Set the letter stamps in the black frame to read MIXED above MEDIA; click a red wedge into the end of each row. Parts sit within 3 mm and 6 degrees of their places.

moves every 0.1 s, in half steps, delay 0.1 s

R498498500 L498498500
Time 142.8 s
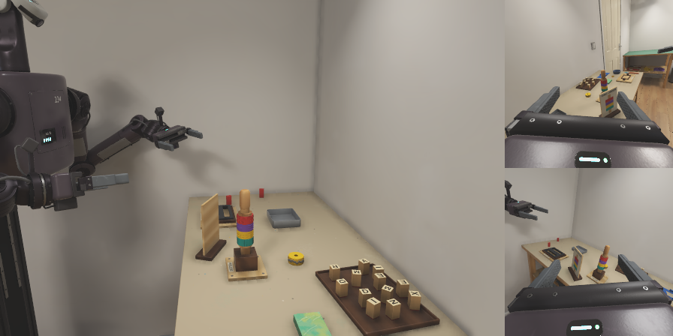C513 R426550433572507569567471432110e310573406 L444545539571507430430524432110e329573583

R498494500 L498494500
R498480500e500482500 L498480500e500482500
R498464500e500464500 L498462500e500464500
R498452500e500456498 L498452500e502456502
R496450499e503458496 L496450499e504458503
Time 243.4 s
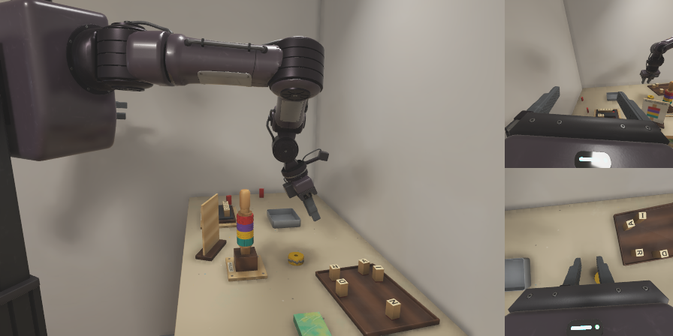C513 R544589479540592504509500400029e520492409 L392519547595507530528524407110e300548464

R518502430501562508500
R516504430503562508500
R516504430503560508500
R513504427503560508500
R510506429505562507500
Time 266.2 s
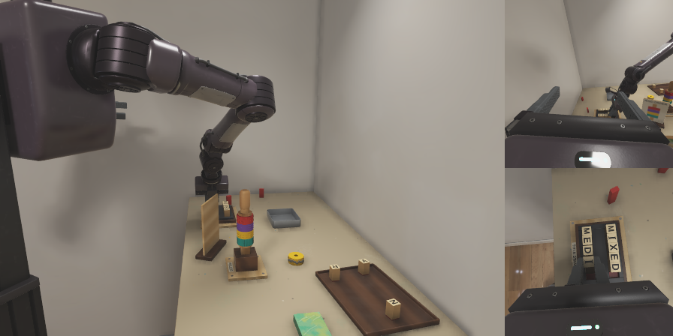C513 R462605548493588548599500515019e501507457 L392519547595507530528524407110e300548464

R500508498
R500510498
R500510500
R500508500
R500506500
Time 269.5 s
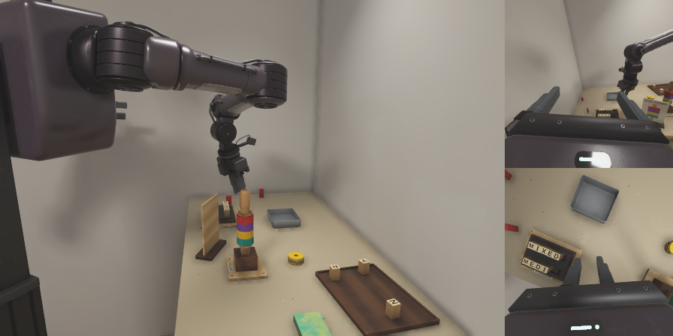C513 R491585524522596516555501417029e508499451 L392519547595507530528524407110e300548464

R549490455494560511500e509454493
R549490455496560512500e510462489
R549492455496560512500e513470480
R551492455498560512500e516486476
R551492455501560510500e519496468
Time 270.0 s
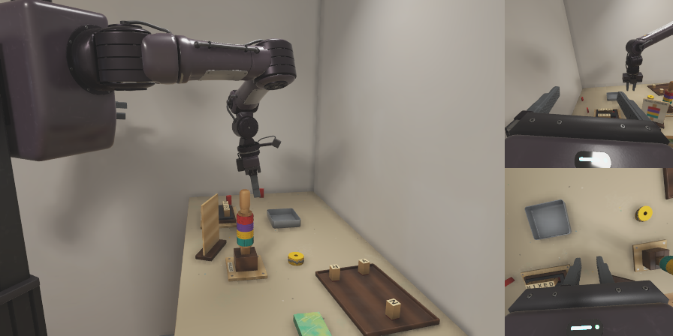C513 R504583512515599500500500400029e511488447 L392519547595507530528524407110e300548464

R549494455503560508500e515490466 Le499496506
R549496455503560508500e518490462
R549496455503560507500e513488466 Le499500504
R551498455503560505500e514492462
R549498455503560505500e512502459
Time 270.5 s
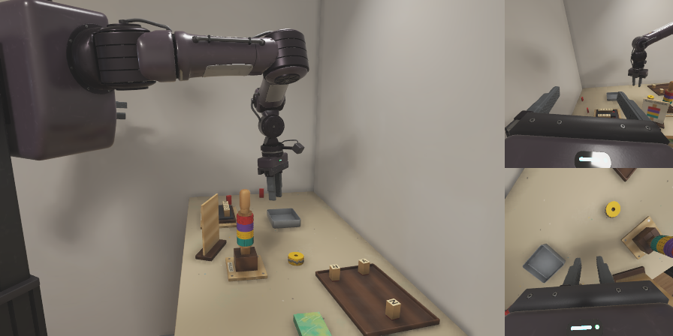C513 R518582500507600497445501416029e516485435 L392519547595507530528524407110e300547464

R549500455503560505500
R551500455502560502500
R551500455502560500500
R549502455502560500500
R549502455502562500500
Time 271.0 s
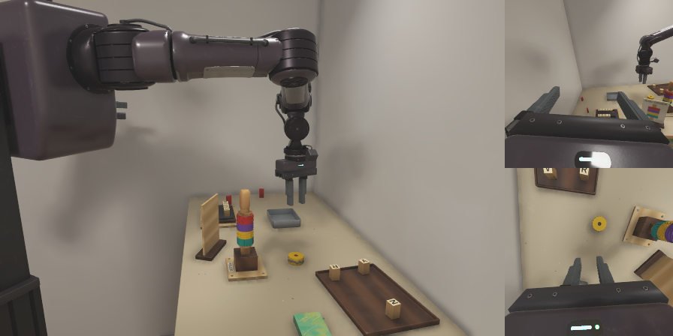C513 R533582488502600497408501461029e519487423 L392519547595507530528524407110e300547464

R547504454500560500500
R549504457500560500500
R549504457500560500500
R547508454500562500500
R549508457500562500500e500504488
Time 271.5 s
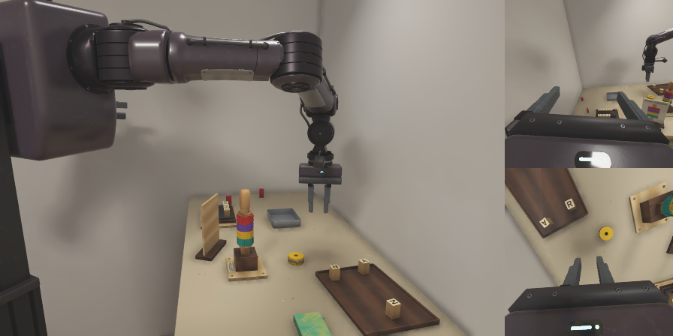C513 R546584476500600497402500518029e520489414 L392519547595507530528524407110e300547464

R549510457500560498500e499500490
R547512456500560498500
R547514456500560498500
R547516456500560498500
R547522456502560498500
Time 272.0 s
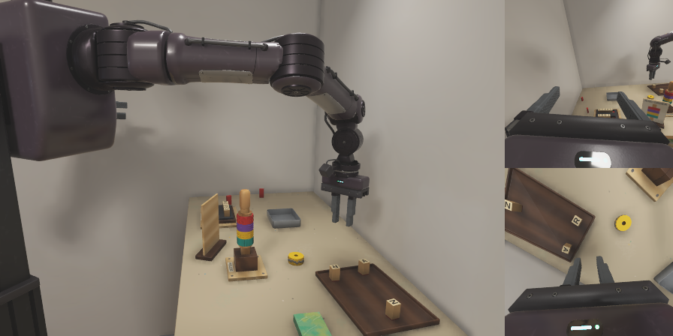C513 R560588464499600498429501570029e520491410 L392519547595507530528524407110e300548464

R549532455502558498500
R544542460500544498500
R530548472500526498500
R516544484500512498500
R505536493
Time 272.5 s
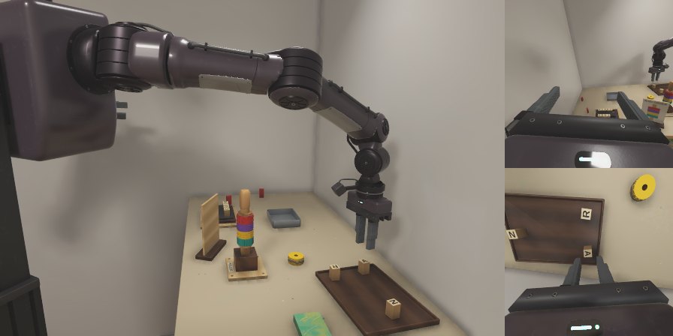C513 R572599454499600499462501593029e520496412 L392519547595507530528524407110e300548464

R498524500
R496514499
R496508499
hold
hold
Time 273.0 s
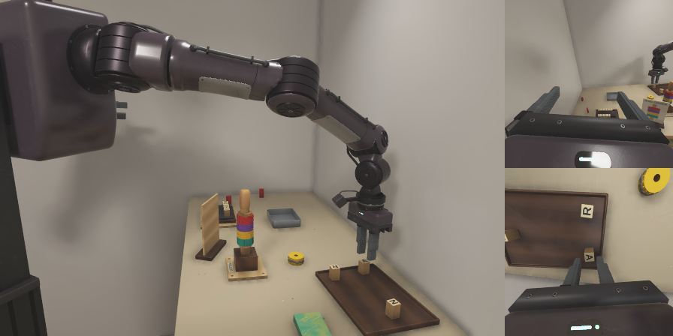C513 R572605454500600499463501593029e519500415 L392519547595507530528524407110e300548464

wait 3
R494496499
hold
hold
R496498499
hold
hold
R496504499502502500500
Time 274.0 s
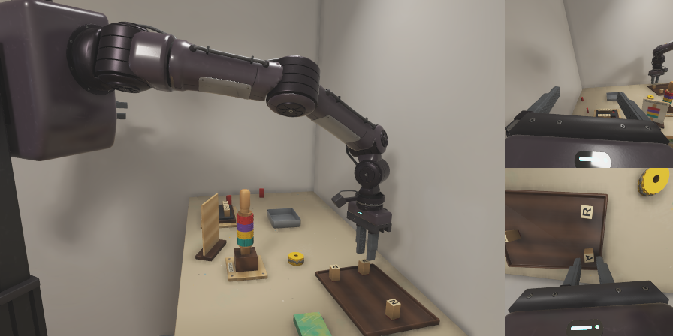C513 R572605454500600499463501593029e519500415 L392519547595507530528524407110e300548464

R496512499502504498500
R498518500
R498522500
R496518499
R498512500
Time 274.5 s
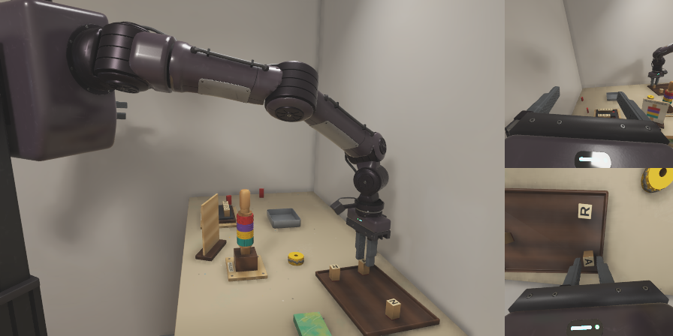C513 R572610454500600500464500593029e518502416 L392519547595507530528524407110e300548464

R498504500
hold
hold
R498498500500502500471
R498498500
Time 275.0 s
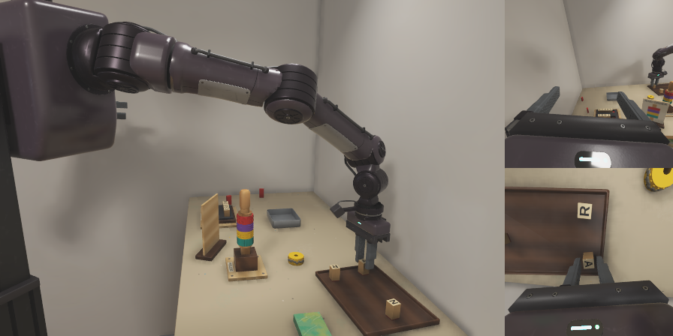C513 R572611454500600500464500593029e518503417 L392519547595507530528524407110e300548464

hold
hold
hold
hold
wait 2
R496482497
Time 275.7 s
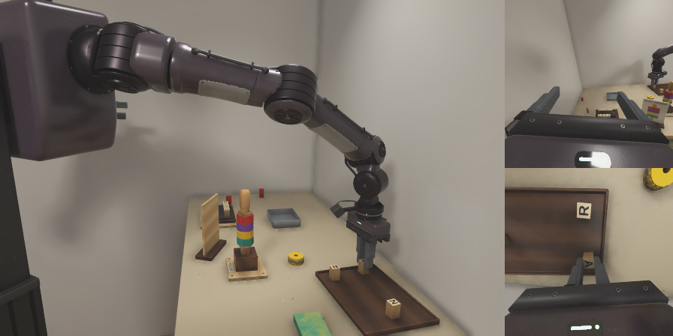C513 R572611454500600500465500594019e518503417 L392519547595507530528524407110e300548464

R496466499
R496448501
R489438504500496500500
R473442516500484500500
R457454532500470500500
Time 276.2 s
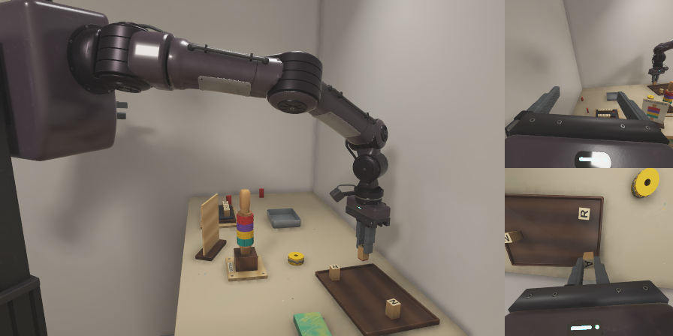C513 R570600455500600500462500593019e519498412 L392519547595507530528524407110e300548464

R448468539500456500500
R448476539500446500500
R448482537500440502500e501486508
R450486537500440502500e500486514
R450488537500440500500
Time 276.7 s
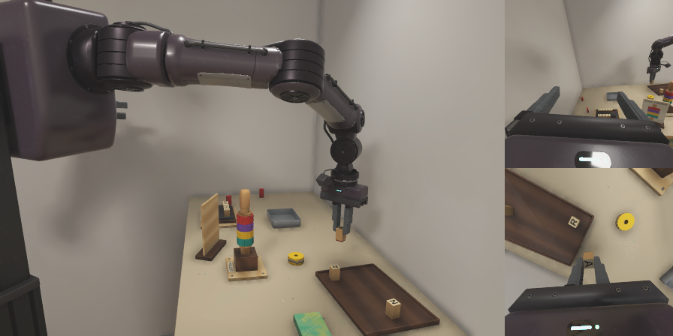C513 R557593465500600500424500565019e520493409 L392519547595507530528524407110e300548464

R450488535500440500500
R450490535500440500500
R450490537500440500500
R450490537500440500500
R450492537500440500500
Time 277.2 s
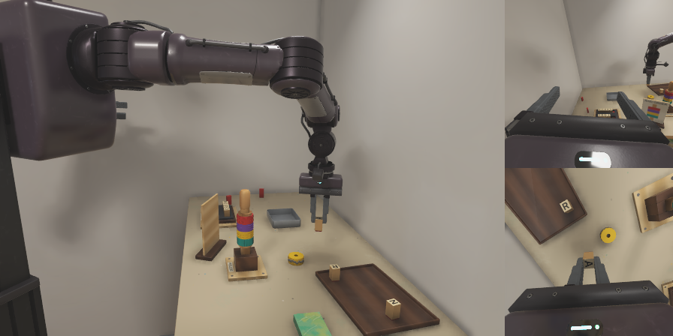C513 R544590476500600500401500512019e520491412 L392519547595507530528524407110e300547464

R452494536502442500500e500490528
R450492535502442500500
R450492535500440500500
R450494537500440500500
R452496537500440500500
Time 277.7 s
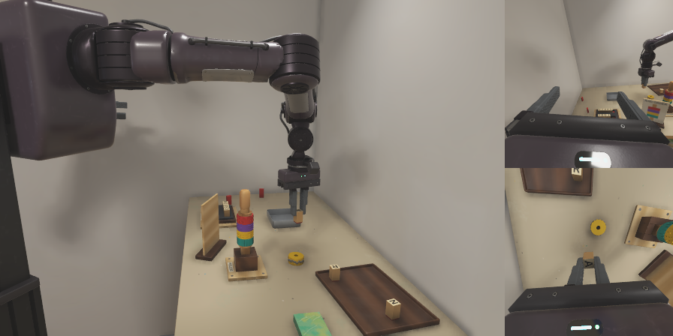C513 R531589487500600500410500456019e520490419 L392519547595507530528524407110e300547464

R450496535500440500500
R450496535500440500500
R450494535500440500500
R450496535500440500500e488490543
R452496536500442500500e489488549
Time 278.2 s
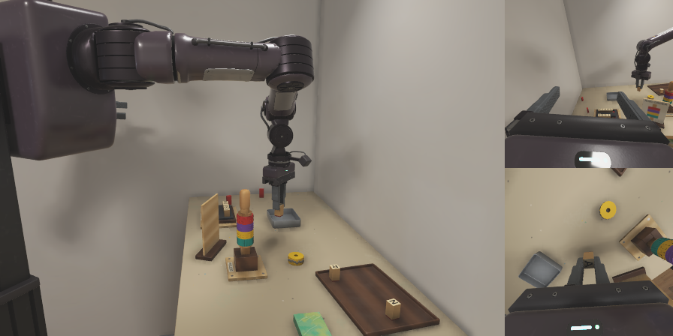C513 R518588497500600500449500414019e518489428 L392519547595507530528524407110e300547464

R452496537500442500500
R452498537502440500500
R450500535502440500500
R450498535500440500500
R452498536500440500500
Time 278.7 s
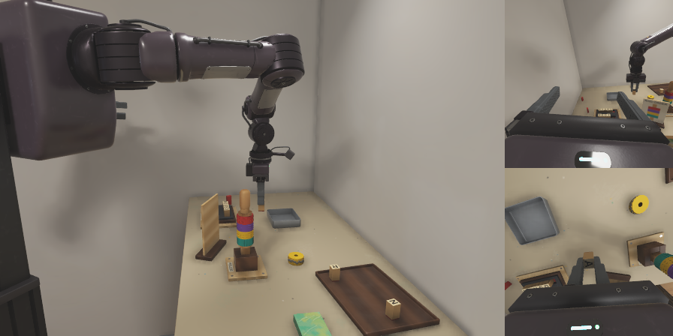C513 R504588508500600500504500400019e514487440 L392519547595507530528524407110e300547464

R452498536500440500500
R452500536500440500500e468490552
R452500536500440500500e466490552
R452500536502440500500e467490546
R452502536502440500500 Le501498504
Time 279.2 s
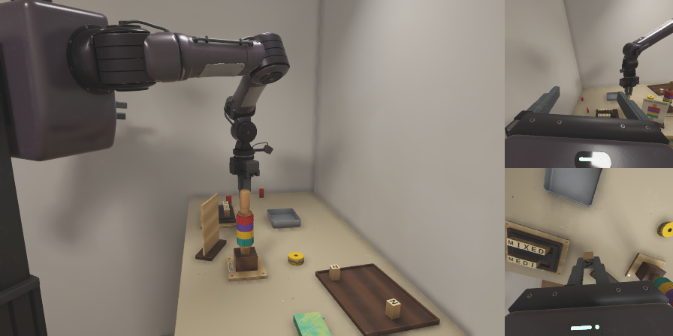C513 R491588518500600499558499419019e507484453 L392519547595507530528524407110e300548464

R452502536500440500500
R452504536500442500500
R453506534500442500500
R452506536500440500500
R452506536502440500500
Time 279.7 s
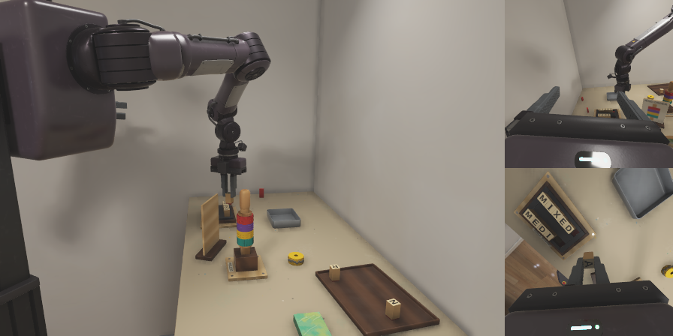C513 R478589529500600499593499463019e497482466 L392519547595507530528524407110e300548464

R453510534502440500500
R450518537500446500500
R448526539500454500500e437532541
R461534529502470500500e454542528
R480538513502488500500e467542515 Le499500506
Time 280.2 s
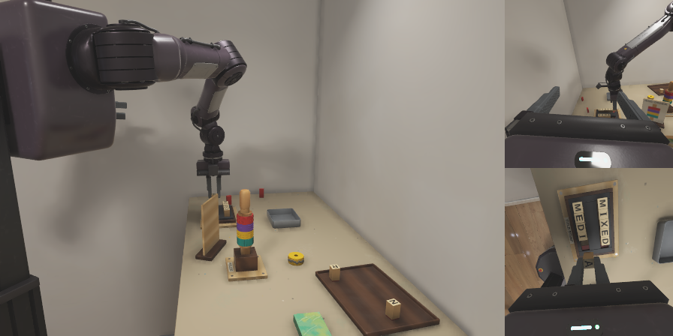C513 R464595540501600500599500513019e482486477 L392519547595507530528524407110e300548464

R493536503
R498530498
R502518498500500500500
R501514496
hold
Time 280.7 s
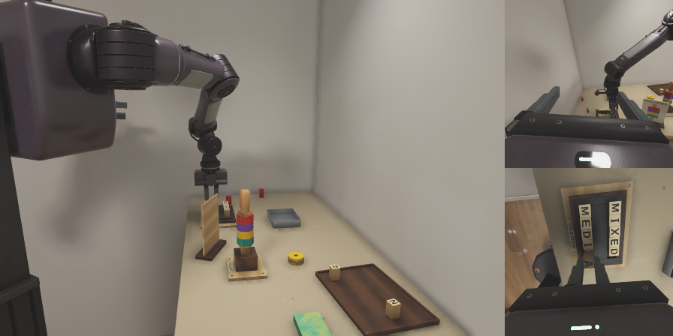C513 R463603542501600500599500516019e477493479 L392519547595507530528524407110e300548464

hold
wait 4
R503500494
R505500495
hold
hold
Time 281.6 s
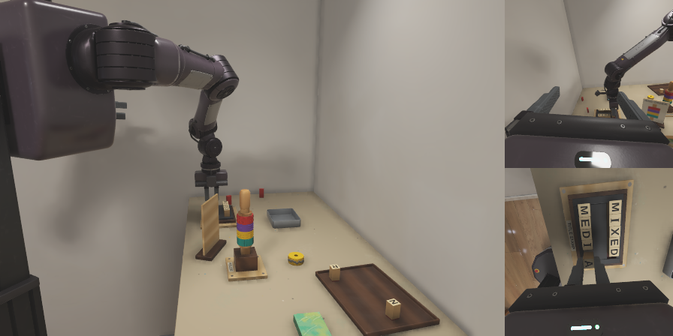C513 R463604541501600500599499515019e477494479 L392519547595507530528524407110e300548464

hold
R500500498
R498504500500500502500
R498506500e492518501
R500508500e492520499
R502510500e490520499
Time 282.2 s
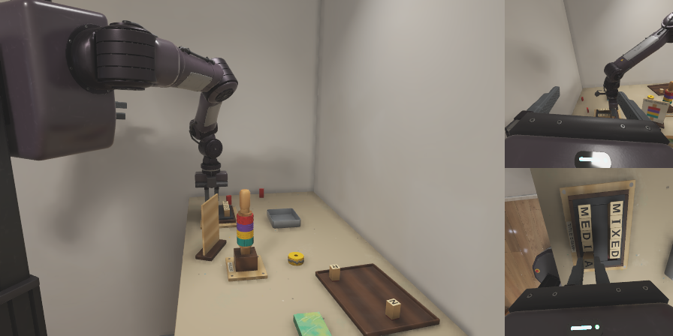C513 R463605542500600499599501516019e476496479 L392519547595507530528524407110e300548464

R502510502
R500508500
R500508500502500500500
R500508498
R501508496
